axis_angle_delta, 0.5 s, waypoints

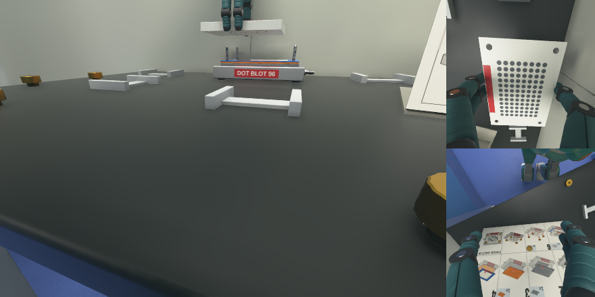R 330 -172 257, 0 0 -100, 0 100 0, 126, tips 0 -75 146, 12 74 147, -12 74 147. L 569 357 107, 0 -2 -100, 93 37 0, 105, tips 0 61 147, 12 -61 148, -12 -61 148. Base. Head 40 25. Camera 156 59 51, 69 58 -42, 64 -77 0

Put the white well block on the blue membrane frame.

right position: 0.0 0.0 0.0
left position: 2.1 -3.1 -1.1; rotation: -0.85 -0.51 0.10 0.6; gripper: 9.0; thumb: 0.0 -1.2 0.1; index: 0.0 1.0 0.1; middle: 0.0 0.9 0.1
base: 0.0 0.0 0.0
